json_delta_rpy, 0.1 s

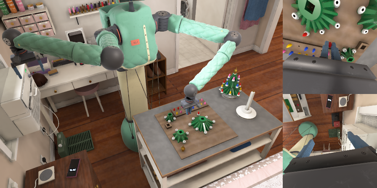R 291 -753 1393, 0 0 -100, 0 -100 0, 110. L 637 100 890, 0 0 -100, -10 -100 0, 10. Base. Camera 1425 -605 1977, -70 31 -65, 47 88 -9

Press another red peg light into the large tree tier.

{"left": {"position": {"x": 13.1, "y": -5.7, "z": -2.5}, "grip": 0.00}}
